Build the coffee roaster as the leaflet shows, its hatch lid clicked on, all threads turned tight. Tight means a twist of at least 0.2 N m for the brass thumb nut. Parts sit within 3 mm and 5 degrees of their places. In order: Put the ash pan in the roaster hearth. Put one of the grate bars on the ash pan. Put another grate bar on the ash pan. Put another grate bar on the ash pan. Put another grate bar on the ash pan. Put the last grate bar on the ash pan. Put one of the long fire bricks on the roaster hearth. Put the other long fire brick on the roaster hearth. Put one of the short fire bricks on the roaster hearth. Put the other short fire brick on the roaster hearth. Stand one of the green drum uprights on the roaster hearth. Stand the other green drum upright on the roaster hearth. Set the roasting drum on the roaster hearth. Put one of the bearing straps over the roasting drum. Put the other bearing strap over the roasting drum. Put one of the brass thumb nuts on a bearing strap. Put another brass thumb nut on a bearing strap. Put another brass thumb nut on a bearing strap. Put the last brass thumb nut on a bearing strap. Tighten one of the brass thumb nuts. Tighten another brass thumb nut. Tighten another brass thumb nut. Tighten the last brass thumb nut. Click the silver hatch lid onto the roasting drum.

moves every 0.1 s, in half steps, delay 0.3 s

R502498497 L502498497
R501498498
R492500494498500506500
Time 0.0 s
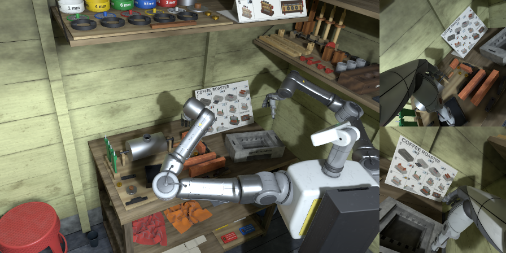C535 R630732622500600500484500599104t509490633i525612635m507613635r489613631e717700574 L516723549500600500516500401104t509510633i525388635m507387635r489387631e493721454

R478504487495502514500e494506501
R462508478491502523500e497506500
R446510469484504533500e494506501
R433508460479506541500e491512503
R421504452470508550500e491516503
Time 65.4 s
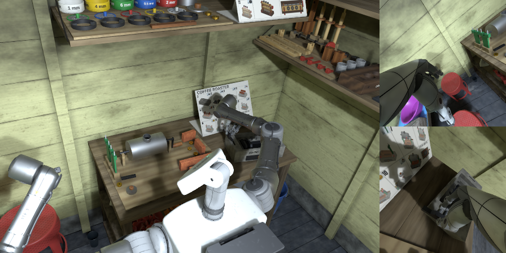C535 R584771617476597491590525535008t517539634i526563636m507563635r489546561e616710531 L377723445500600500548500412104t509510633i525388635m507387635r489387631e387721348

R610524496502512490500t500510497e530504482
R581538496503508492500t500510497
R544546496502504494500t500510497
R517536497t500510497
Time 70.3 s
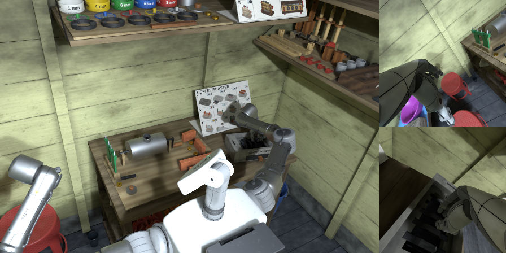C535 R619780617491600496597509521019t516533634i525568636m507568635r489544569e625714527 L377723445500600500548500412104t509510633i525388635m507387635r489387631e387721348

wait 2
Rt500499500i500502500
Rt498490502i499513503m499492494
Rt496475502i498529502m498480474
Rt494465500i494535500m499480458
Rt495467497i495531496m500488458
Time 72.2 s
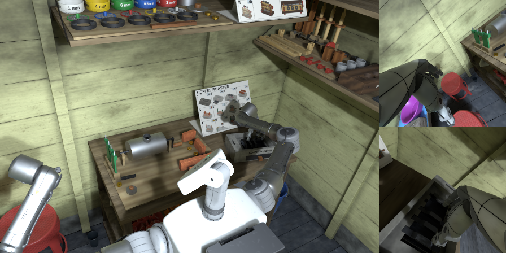C535 R618776615493600497596508528054t511503634i516599637m506547580r489544571e628711525 L377723445500600500548500412104t509510633i525388635m507387635r489387631e387721348

R470490469503470495500t502510500i500489500
R470492469503470495500t501509500i500489500
R471496468503470495500t501508500i500489500
R470496467503468495500t501507500i500489500
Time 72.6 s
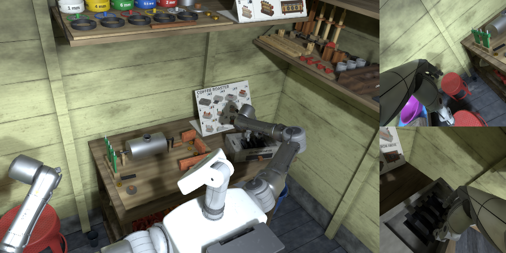C535 R612773609498600498588502547036t513516634i516590635m506547580r489544571e635706520 L377723445500600500548500412104t509510633i525388635m507387635r489387631e387721348

R468498465505466496500t501507500i500489500
R468500465506466495500t501508500i500495500
R471502465506468495500t501502500i500494500
R468502465505466496500t501503500i500496500
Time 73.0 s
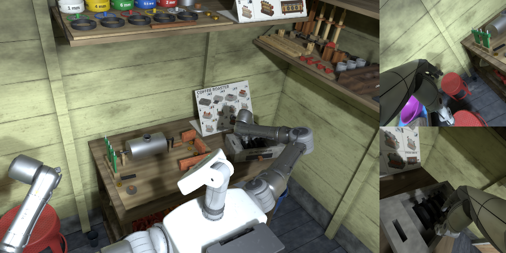C535 R605772602503600501574497567020t514526634i516577636m506546580r489544571e641704515 L377723445500600500548500412104t509510633i525388635m507387635r489387631e387721348

R468502463507464497500i500496499
R467502460507464497500t501507499i501492498m500501498r500500498
R467502460508464499500t500501500i499499500m500501500r500499500
R466502462508462499500t500501500i500498500r500499500
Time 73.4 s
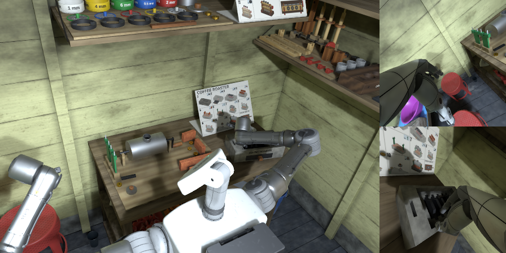C535 R599772596506600506557491581012t515530634i517571636m506546580r489544571e645702512 L377723445500600500548500412104t509510633i525388635m507387635r489387631e387721348

R464504460508460499500t500504499i500495499m500500499r500500499
R465504459508460499500t500499500i500501500m500500501r500501500
R464504458509460501500
R464506458509458501500r500500501
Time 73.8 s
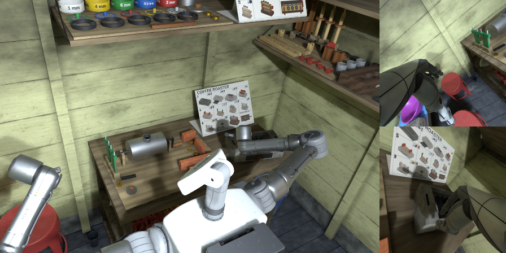C535 R591773588506599514532484593008t516534634i517567635m506547580r489543571e650701506 L377723445500600500548500412104t509510633i525388635m507387635r489387631e387721348

R462508456509456501500
R462508454510454502500
R462510454511452505500
R460514453511452505500
